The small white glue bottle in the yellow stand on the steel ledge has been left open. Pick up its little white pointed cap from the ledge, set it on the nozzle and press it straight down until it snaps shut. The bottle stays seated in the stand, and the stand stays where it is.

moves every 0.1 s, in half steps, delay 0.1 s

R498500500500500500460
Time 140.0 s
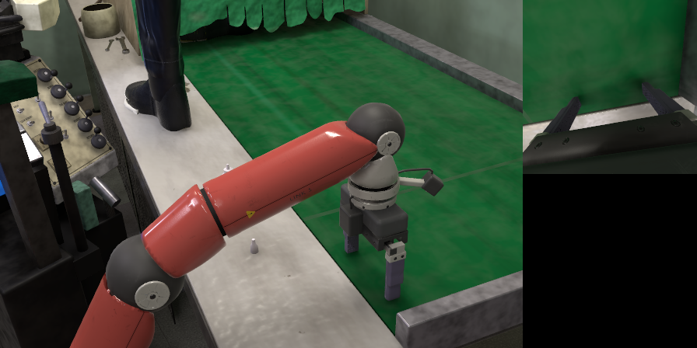C530 R528651424500600500535500406110e451625400

R491492504500498498460
R479478507501496496460
R455460517503494493470
R426452526503492493500
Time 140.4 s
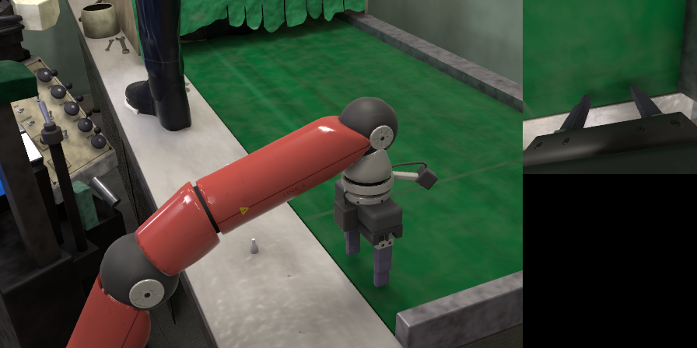C530 R526648425502600501537500407064e449624400

R403456533504492493500
R393468535504492493500
R391482536504492493500
R392492538503490493500
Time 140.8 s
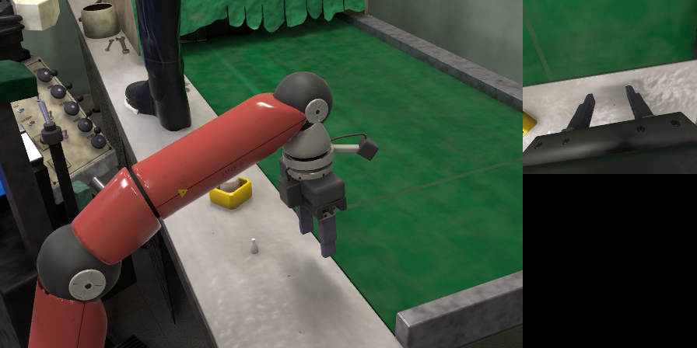C530 R506640431507600504542501409056e432617397

R405500533503492493500
R424504526504492493500
R447504519504492493500
R468502512
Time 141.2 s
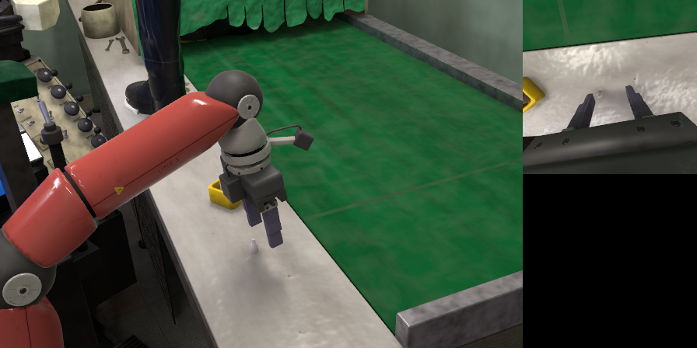C530 R488640437512599507548500412056e414613391

R485502508500498498500
hold
R499502502
hold
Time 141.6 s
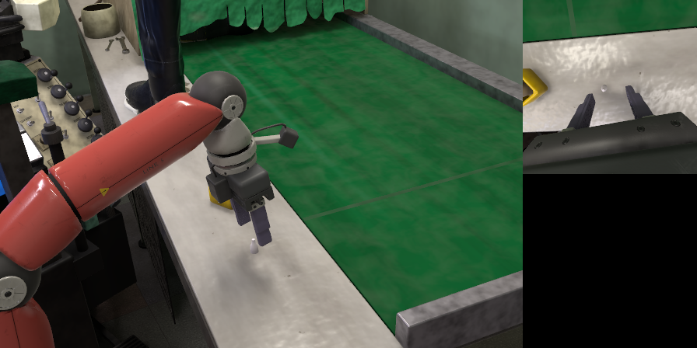C530 R485640438514599507549500413056e410613389

hold
hold
hold
R499504502
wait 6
R496508509500500500478
R495516515
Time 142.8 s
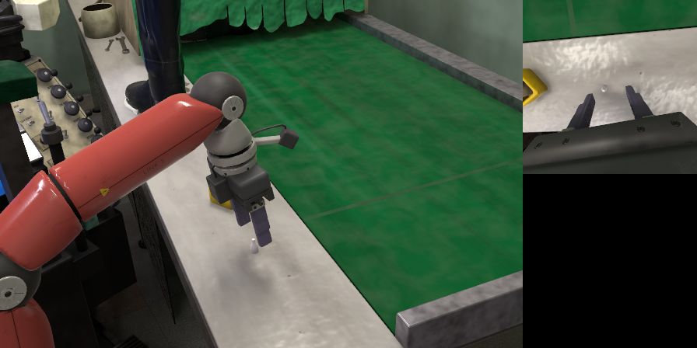C530 R485640438514599507549500413056e410613389

R494530518
R495540515
R496540511
R497532505
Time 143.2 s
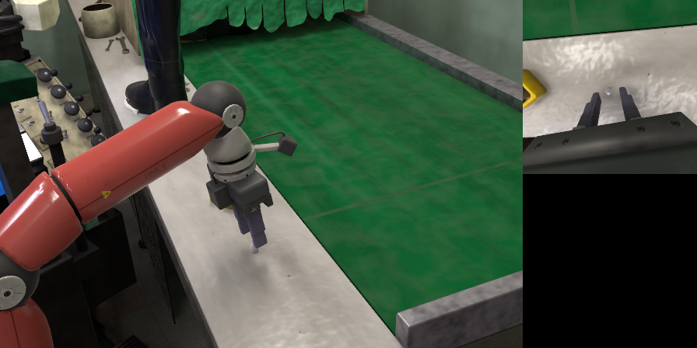C530 R484646441513599507549500413034e409613389

R499520502
R498512500
hold
hold
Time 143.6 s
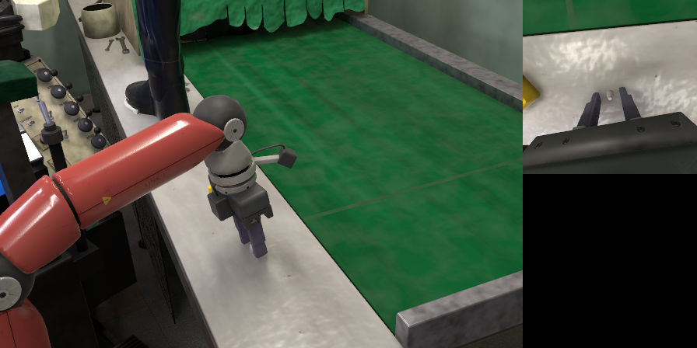C530 R484650442513599507549500413034e408613388

R500502502
R500502502500498500466
hold
hold
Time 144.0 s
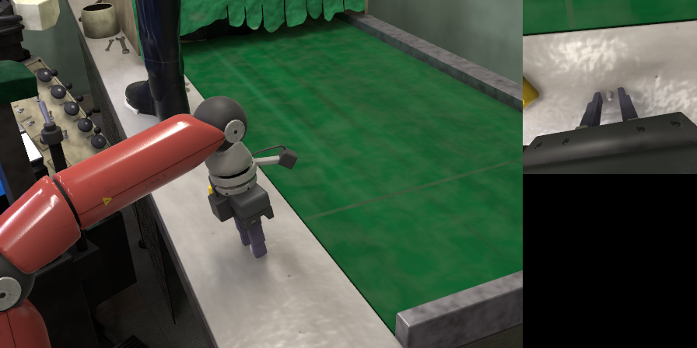C530 R484650442513599508550500413022e408613388

hold
hold
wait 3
R497484503
R496464507
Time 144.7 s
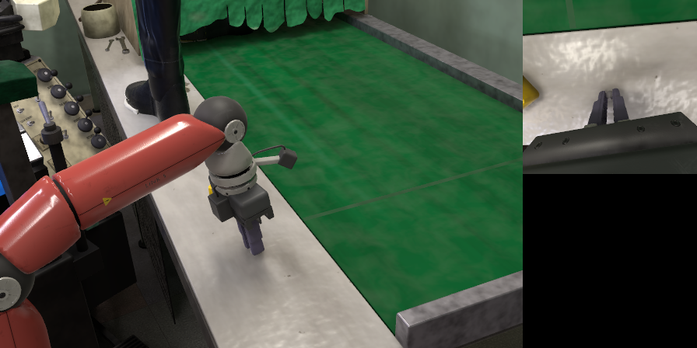C530 R484650442513599508550500413011e408613388

R493440522
R491426539
R484430561
R478442579
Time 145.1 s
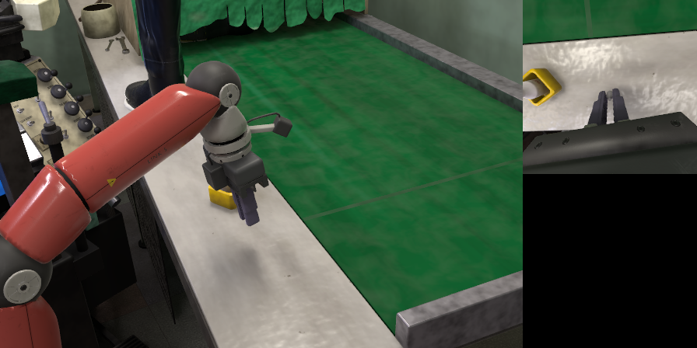C530 R483637447514599508550500413011e413613391

R474460592
R473476597
R474488599
R473496597
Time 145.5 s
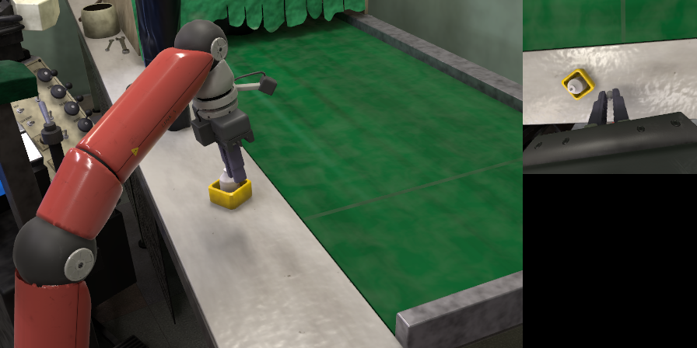C530 R478629465513599507550500413011e423616402

R477502584
R480504564
R489504540
R493502522
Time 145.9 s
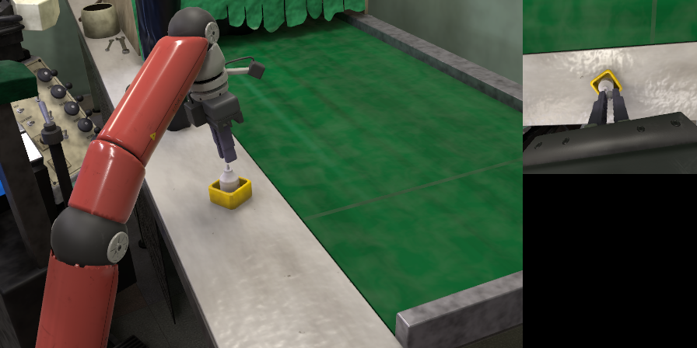C530 R474629481513599507550500413011e430621415

R496502511
hold
hold
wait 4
R496506501
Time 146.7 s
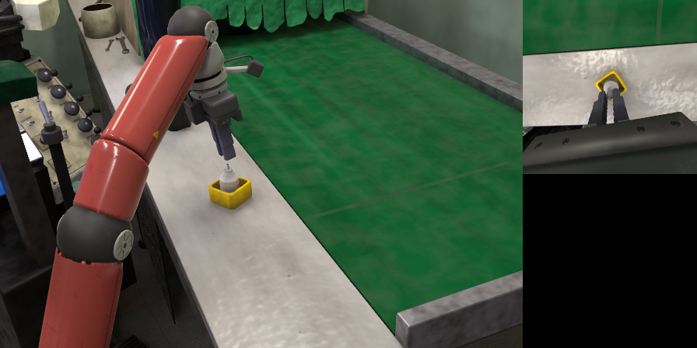C530 R474629483513599508550500413011e431622418

R496510499
R498512499
R498512500
R499514502
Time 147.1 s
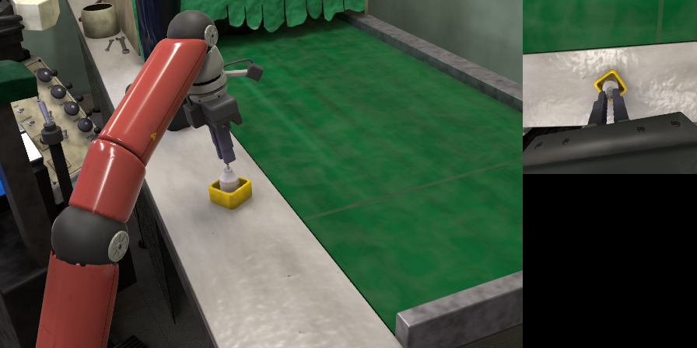C530 R474631482513599508550500413011e430621416

R497514503
R499514502
R498512500
R498508500
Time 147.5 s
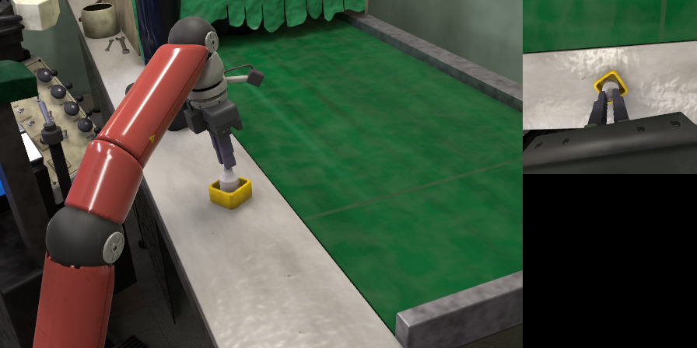C530 R473634482513599508550500413011e429620414

R499506502
R499504502
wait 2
R499510502
R499516502
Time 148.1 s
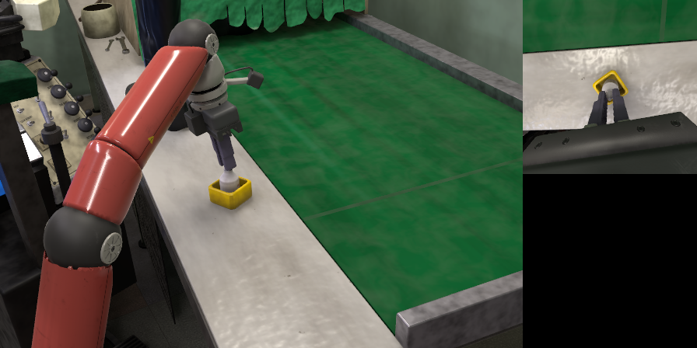C530 R473634482513599508550500413011e428620413

R499520502
R500522502
hold
hold
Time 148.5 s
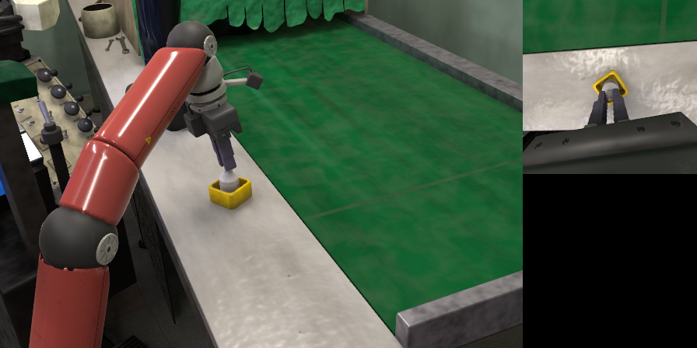C530 R473634482514599509550501413011e428619412

R499522502
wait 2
R499512502
R499504502497500503514
R499502502
hold
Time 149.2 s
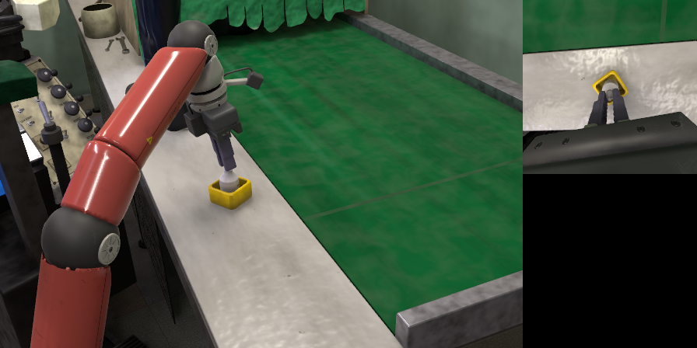C530 R473634482514599508550500413013e428620413

hold
R498498500500500500540
R496488499501500498540
R493472496501500496540
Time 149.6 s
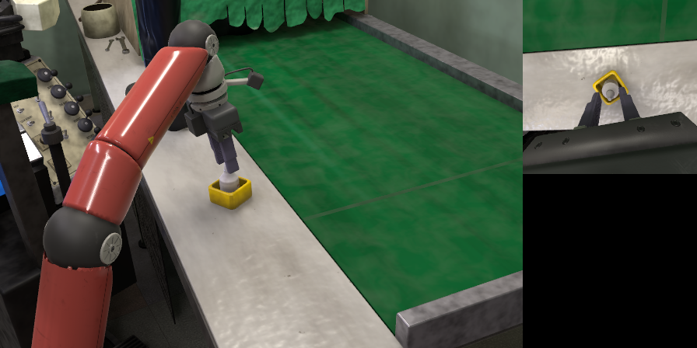C530 R473634482513599508550500413039e428620413

R484452483501500496540
R475438471503500495540
R466440461503500495528
R464450459503500493500
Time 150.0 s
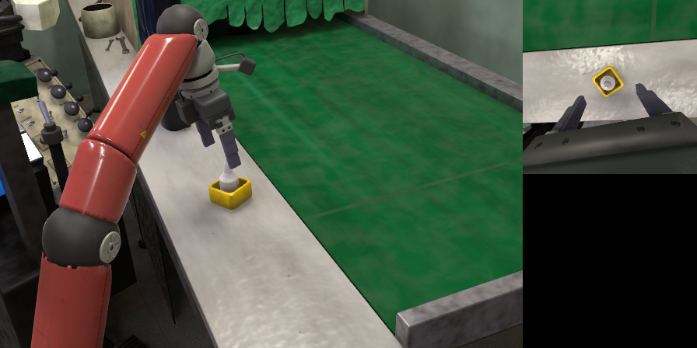C530 R471625479516598509550500413097e427620413

R475470471
R484482483501500498500
R493496496
R496500499
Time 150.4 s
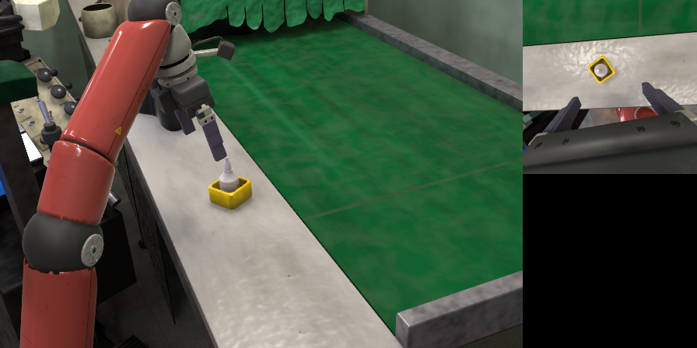C530 R466618472519598511550500413110e423618409

hold
hold
hold
hold
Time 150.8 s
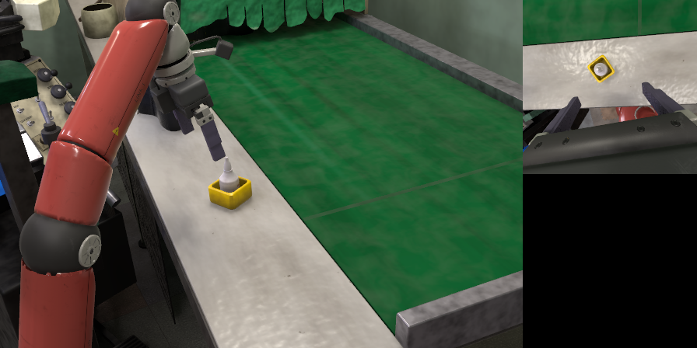C530 R465617472519597511550500413110e423617408

hold
hold
hold
hold
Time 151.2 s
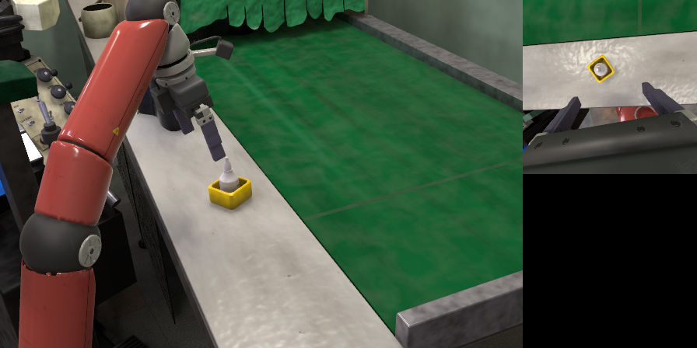C530 R465617472519597511550500413110e423617408

hold
hold
hold
hold
hold
R499500502
done
